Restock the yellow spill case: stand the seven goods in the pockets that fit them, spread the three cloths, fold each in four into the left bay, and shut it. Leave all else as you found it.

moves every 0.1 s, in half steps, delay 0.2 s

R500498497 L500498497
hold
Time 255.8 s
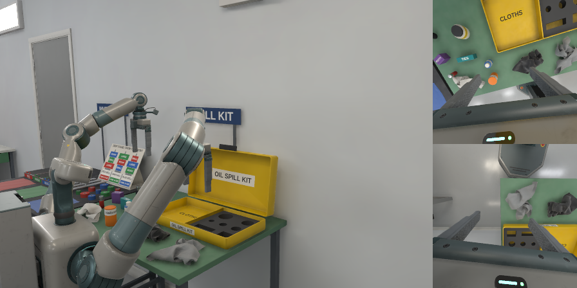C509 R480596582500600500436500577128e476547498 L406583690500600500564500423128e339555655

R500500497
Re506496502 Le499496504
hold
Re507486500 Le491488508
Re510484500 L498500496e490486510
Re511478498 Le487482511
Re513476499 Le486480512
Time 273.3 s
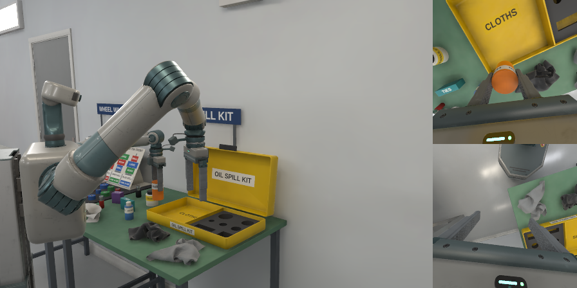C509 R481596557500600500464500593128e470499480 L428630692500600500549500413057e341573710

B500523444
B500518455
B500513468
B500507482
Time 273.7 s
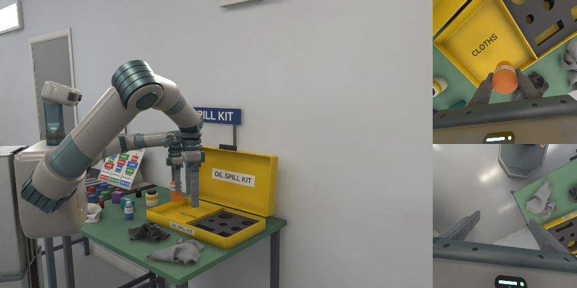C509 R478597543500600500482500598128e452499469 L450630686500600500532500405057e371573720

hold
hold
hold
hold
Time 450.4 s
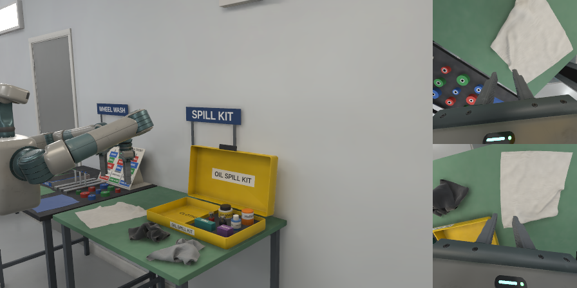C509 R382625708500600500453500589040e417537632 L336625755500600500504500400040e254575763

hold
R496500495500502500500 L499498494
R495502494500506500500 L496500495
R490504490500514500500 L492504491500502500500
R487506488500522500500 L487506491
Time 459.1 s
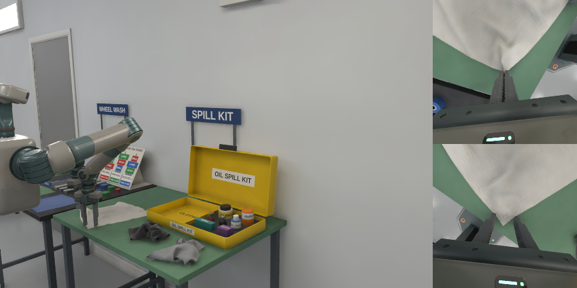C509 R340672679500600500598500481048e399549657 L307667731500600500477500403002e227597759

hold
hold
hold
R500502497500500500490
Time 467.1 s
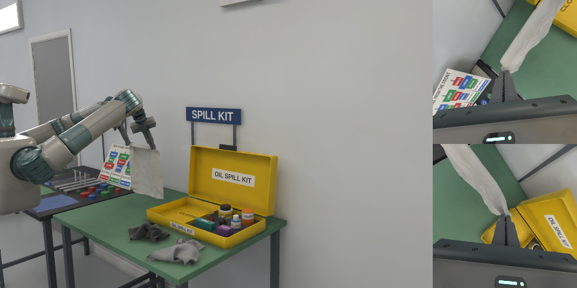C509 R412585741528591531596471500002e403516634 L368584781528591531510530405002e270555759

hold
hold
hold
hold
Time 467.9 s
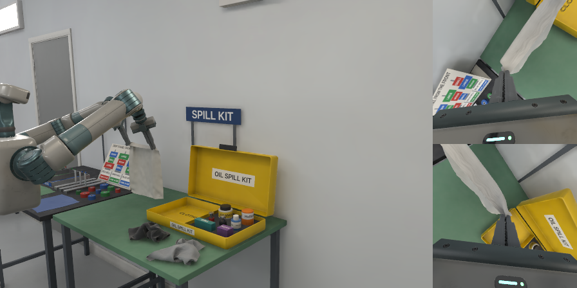C509 R412585741528591531596471500002e403516634 L368584781528591531510530405002e270555759

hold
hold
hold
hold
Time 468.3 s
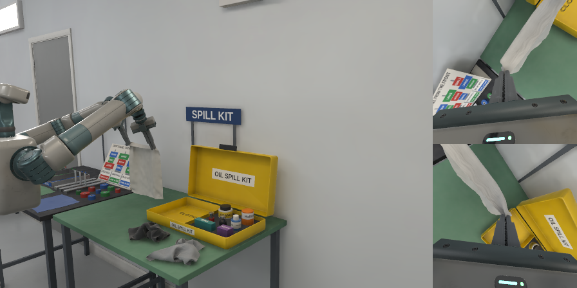C509 R412585741528591531596471500002e403516634 L368584781528591531510530405002e270555759

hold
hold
R498502493 L495504494
R492510487 L489510487
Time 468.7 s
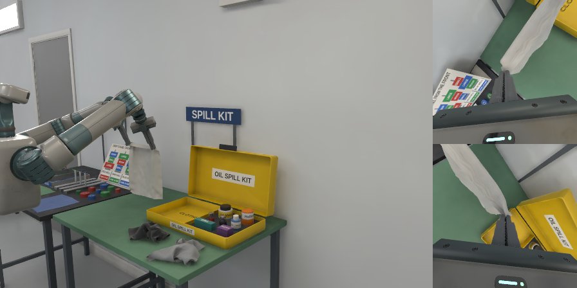C509 R412585741528591531596471500002e403516634 L368584781528591531510530405002e270555759

R482524477499500502500 L481524476
R472538467 L473538465499500502500
R462550457496500502500 L465552457496500502500
R457556451496500502500 L458558452495500504500
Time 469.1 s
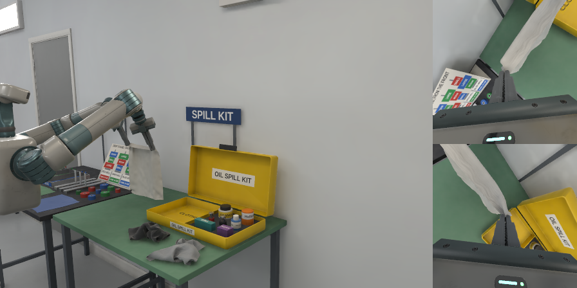C509 R411587739528591531596471501002e404516633 L367586779528591531510530405002e269557759

R455560447495500504500 L455562447495500504500
R455560447 L453564446495500504500e466534510
R453562446495500504500 L453564446495500504500e464532508
R453564443495500504500 L452564444494500505500
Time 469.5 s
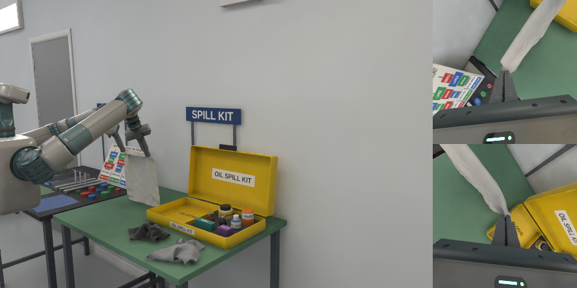C509 R405595732527592530596472501002e406516630 L360595772527592530509528405002e263562761

R449566440494500505500e505510496 L449564440494500505500
R446566438494500505500e504510498 L449566438494500505500
R445566437492500507500e503510500 L446566435495500506500
R444566434492500507500 L446566435492500507500
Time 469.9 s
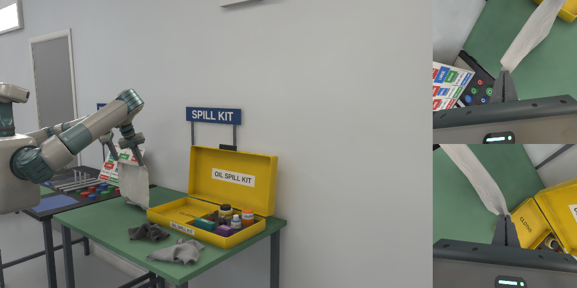C509 R397606724525593527596474502002e408516629 L353606764525593527509526404002e256568763

R446566435492500507500 L444566434492500507500
R446566435494500505500 L445566437492500507500
R446566435494500505500 L446566435492500507500
R444566434494500505500 L446566435492500507500e473530500
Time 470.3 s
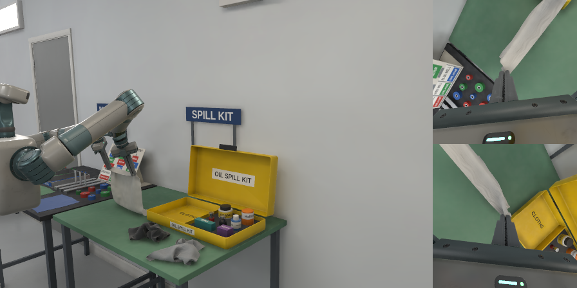C509 R388617714522595524597477502002e408517629 L344617754522594524508523403002e251574763

R444566434494500505500 L444566434492500507500
R444566434492500507500 L444566434494500505500
R446568435492500507500e501526523 L444566434492500507500
R447568436492500507500e499528524 L446568435492500507500
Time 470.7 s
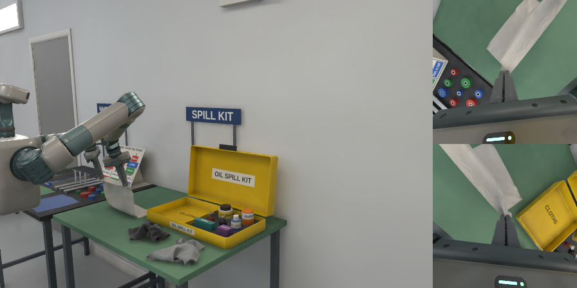C509 R379629704519596521598480503002e408520630 L335629743519596521508520402002e246579763

R446568438492500507500e500534527 L449568438492500507500
R449568440492500507500e503540530 L451568442492500507500
R453566446491500508500e504544528 L453566446491500508500
R458564449491500508500e504546528 L457562451491500508500
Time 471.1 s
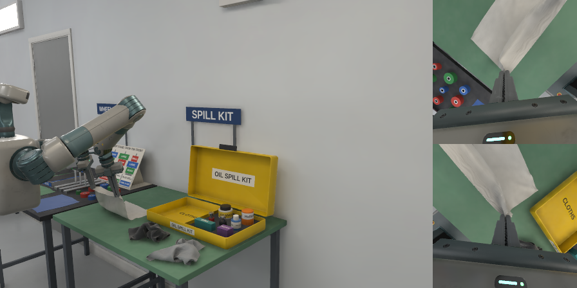C509 R370640694516597517599484504002e408524634 L326640733516597517507516402002e242585763

R462562454491500508500e505548526 L462562454491500508500
R463562456491500508500e505552526 L463562456490500510500
R465562457491500508500e507554525 L466562458488500509500
R465564457490500510500e504558525 L465562457488500509500
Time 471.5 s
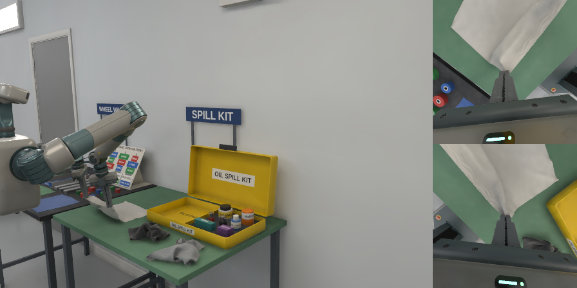C509 R363651686511599512599488504002e408531639 L318651725511599513506512401002e240592762

R466564458490500510500e514568518 L466562458488500509500
R467562461490500510500e526588509 L468560459490500507500
R472552467491500508500e524584505 L473554465491500508500
R479544475492500507500 L480544473492500507500
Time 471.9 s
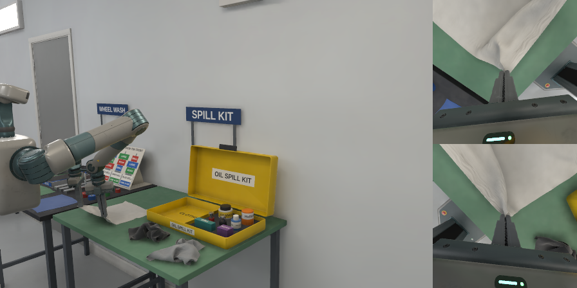C509 R357662679506600507600493505002e409540643 L313662719506600507506506400002e238598760

R487534481 L486534482
R491528486496498505500 L488528486495500504500
R491524488496498505500 L493524490
R494520491496500505500 L496520492496500502500
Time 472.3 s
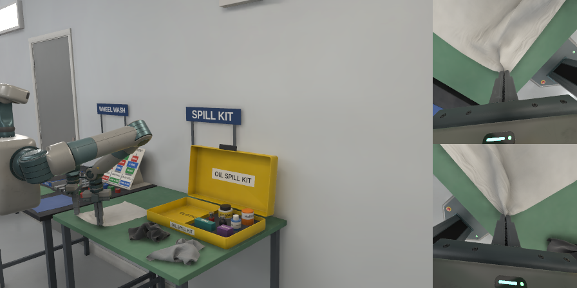C509 R353670675502600502600498505002e412551644 L309670714502600502506502400002e237603759

R498514493
L498506496499500502500
R500502497
hold
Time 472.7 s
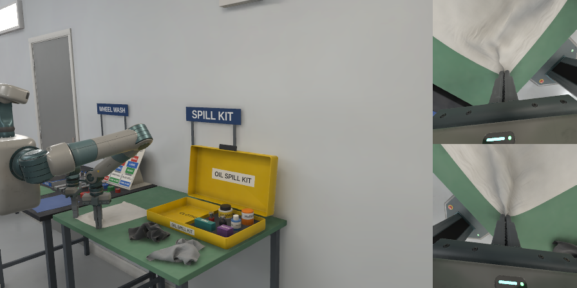C509 R352674674500600500600500505002e413555645 L308674713501600500506500400002e236605758

L500500497
hold
R501500496500500500512 L498500499500500500512
R505500494 L496500502
R507500490500500500521 L492500504500500500509
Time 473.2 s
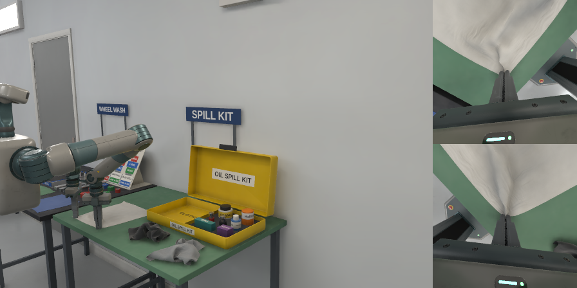C509 R352674674500600500600500505002e413555645 L308674713500600500506500400005e236605758

R509500492 L492500504
R507500490500500500509 L492500504502500501509
R506500492e510510490 L492500504
R506500492500500500508e510512490 L494500505500500500508
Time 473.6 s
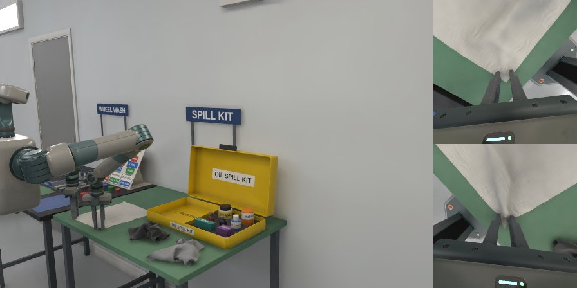C509 R353674673500600500600500505032e414555644 L307674714500600500506500400032e234605758

R506500492e510510490 L494500505
R505500494e509508492
hold
hold
